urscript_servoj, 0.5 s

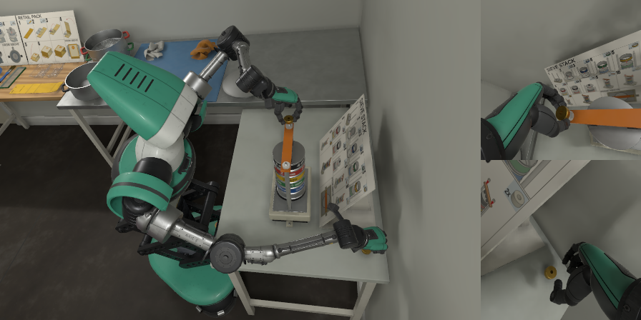R joints 80 18 -48 48 57 -60 -12, 754 -150 53, 0 0 -100, 88 47 0, 22, tips 17 21 106, 17 72 108, 6 44 74, -10 40 66, -22 39 59. L joints 140 45 -92 115 85 -105 95, 490 143 336, 1 -1 -100, -87 -50 -1, 23, tips 15 -27 125, 23 -64 125, 7 -65 125, -10 -43 56, -22 -42 51. Torso joints 144. Base. Camera 593 -655 1113, -23 60 -76, 97 17 -16
servoj([1.4029, 0.3224, -0.8314, 0.8355, 0.9993, -1.0534, -0.2059]) # right
rq_move(198) # right
set_thumb([0.017, 0.021, 0.106]) # right
set_index([0.017, 0.072, 0.108]) # right
set_middle([0.006, 0.044, 0.074]) # right
set_ring([-0.010, 0.040, 0.066]) # right
set_little([-0.022, 0.039, 0.059]) # right
servoj([2.4516, 0.7781, -1.6094, 2.0122, 1.4811, -1.8249, 1.6532]) # left
rq_move(195) # left
set_thumb([0.015, -0.027, 0.125]) # left
set_index([0.023, -0.064, 0.125]) # left
set_middle([0.007, -0.065, 0.125]) # left
set_ring([-0.010, -0.043, 0.056]) # left
set_little([-0.022, -0.042, 0.051]) # left
set_torso([0.144])
set_base([0.000, 0.000, 0.0000])

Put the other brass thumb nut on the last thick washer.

servoj([1.4016, 0.3213, -0.8318, 0.8331, 0.9995, -1.0517, -0.2071]) # right
rq_move(197) # right
set_thumb([0.017, 0.021, 0.107]) # right
set_little([-0.022, 0.040, 0.059]) # right
servoj([2.4518, 0.7827, -1.6301, 2.0247, 1.4762, -1.8071, 1.6637]) # left
rq_move(235) # left
set_thumb([0.017, -0.045, 0.119]) # left
set_index([0.022, -0.055, 0.123]) # left
set_middle([0.006, -0.056, 0.122]) # left
set_ring([-0.010, -0.042, 0.056]) # left
